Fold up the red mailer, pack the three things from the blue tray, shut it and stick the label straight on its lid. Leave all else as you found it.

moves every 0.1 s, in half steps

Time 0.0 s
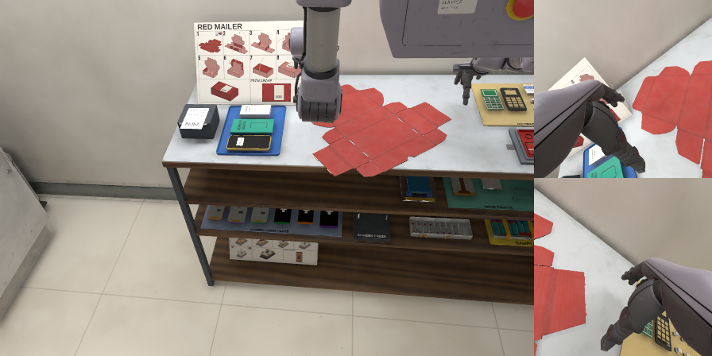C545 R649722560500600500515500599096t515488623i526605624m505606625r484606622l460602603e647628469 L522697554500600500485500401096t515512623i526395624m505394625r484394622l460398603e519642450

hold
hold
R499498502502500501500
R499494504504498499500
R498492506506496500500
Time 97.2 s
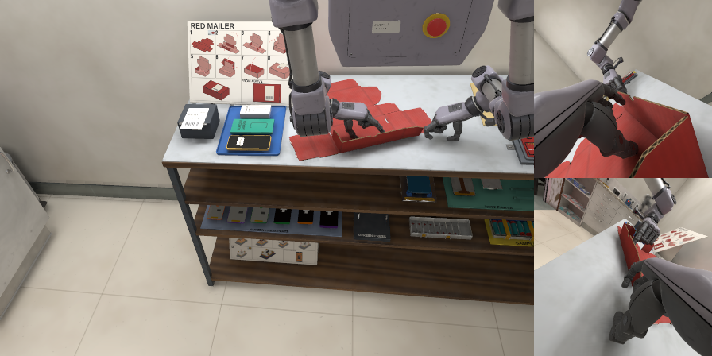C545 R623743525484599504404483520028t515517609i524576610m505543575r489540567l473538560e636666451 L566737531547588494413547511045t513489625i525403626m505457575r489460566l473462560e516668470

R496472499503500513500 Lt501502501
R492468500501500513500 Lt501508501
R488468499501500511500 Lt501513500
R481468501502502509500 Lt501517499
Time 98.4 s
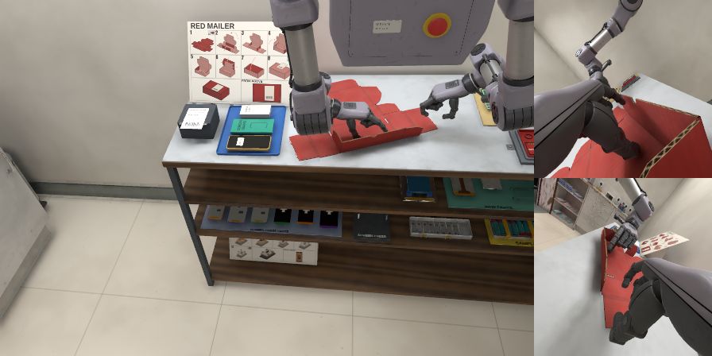C545 R620732541481598504404481521028t515516609i524576610m505543575r489540567l473538560e634667463 L568736531550586494415551511049t516494625i525403626m505457575r489460566l473462560e516668471

R459538553498500491500 Lt501533491
R468556529499500489500 Lt501534491
R475564510499500487500 Lt500536489
R482554499498500491500
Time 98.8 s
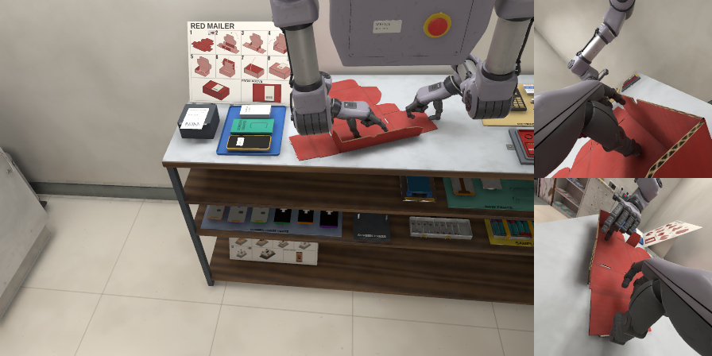C545 R614742549488599503403488521028t515516609i524576610m505543575r489540567l473538560e624668474 L568736531551586494415551511049t517494627i525403626m505457575r489460566l473462560e516668471

R490534497
R490516497
R480510499
R469508498 Lt499535489
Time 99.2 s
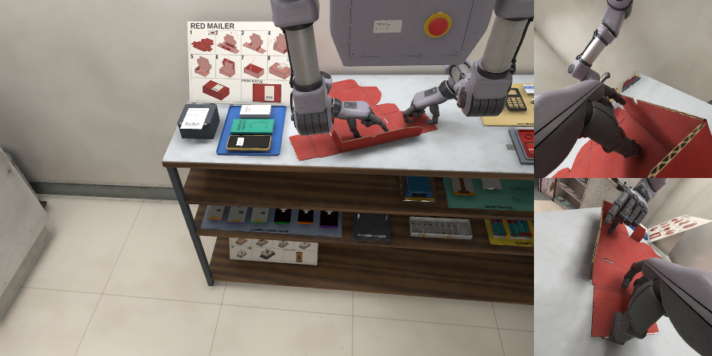C545 R613745550491600502403491521029t516516608i524576610m505543575r489540567l473538560e621668476 L568736531551586494415551511051t517495626i525403626m505457575r489460566l473462560e516668471

R467508500
R476510496
R485508496
R487504494501500504500
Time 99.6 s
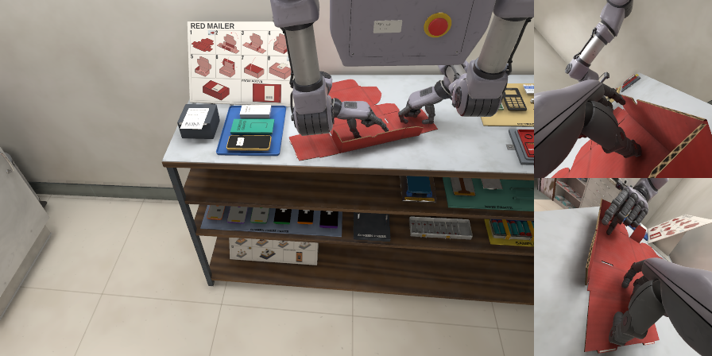C545 R610745550491600502403491521029t516516608i524576610m505543575r489540567l473538560e619668477 L568736531550586494415551511051t517495626i525403626m505457575r489460566l473462560e516668471

R489500493500500506500
R491492494502500509500
R493484496501500511500
R490474497503500511500
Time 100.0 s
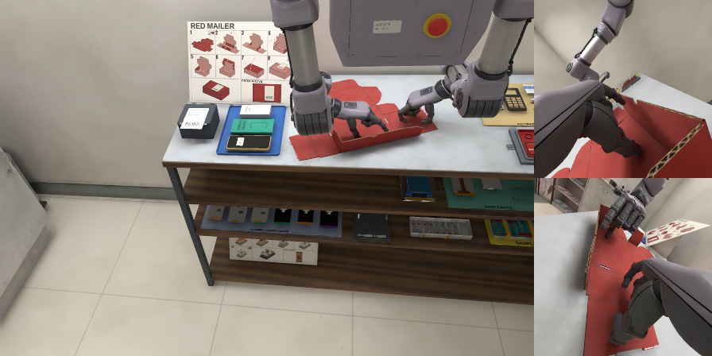C545 R608744550487599503403486521029t515516609i524576610m505543575r489540567l473538560e620668475 L568736531551586494415551511050t516495626i525403626m505457575r489460566l473462560e517668471

R488466499503500513500
R482462499502500515500
R477462502504500518500
R467462501504500524500
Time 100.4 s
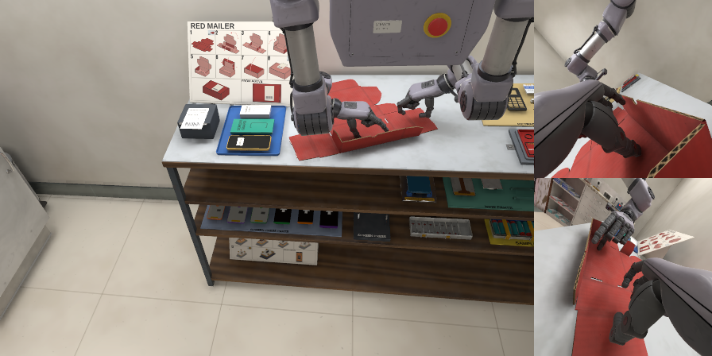C545 R605736551477597505405476520029t515516609i524576610m505543575r489540567l473538560e621668473 L568736531551586494415551511050t516495626i525403626m505457575r489460566l473462560e517668471

R460464502506500531500
R451474504507500529500
R443488505504500524500
R436504508504500518500
